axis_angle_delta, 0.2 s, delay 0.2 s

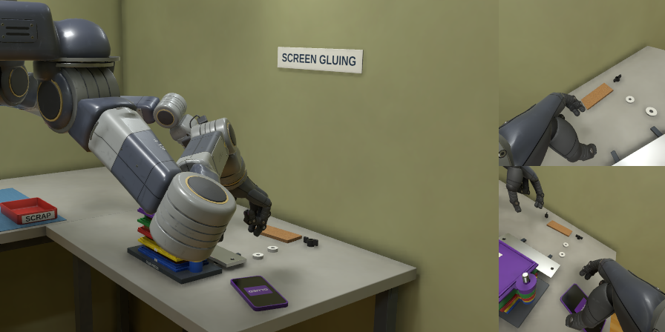R 413 -191 117, -5 19 -98, 100 6 -4, 77, tips 15 0 125, 24 92 125, 6 92 126, -10 40 66, -21 39 60. L 565 84 121, -4 -20 -98, -100 3 3, 63, tips 15 -8 124, 24 -86 125, 7 -86 125, -10 -40 66, -21 -39 59. Base. Camera -307 -1133 500, 61 77 -20, 79 -62 2

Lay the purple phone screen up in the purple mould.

right position: 0.5 -3.9 -3.7; rotation: -0.47 -0.08 -0.88 13.8; gripper: 7.7; thumb: 0.0 0.0 0.0; index: 0.0 0.0 0.0; middle: 0.0 0.0 0.0; ring: 0.0 0.0 -0.1; little: 0.0 0.0 0.0
left position: 8.6 -5.0 -3.2; rotation: 0.72 -0.16 0.68 8.9; gripper: 6.3; thumb: 0.0 0.0 0.0; index: 0.0 0.0 0.0; middle: 0.0 0.0 0.0; ring: 0.0 0.0 0.0; little: 0.1 -0.1 0.0
base: 0.0 0.0 0.0
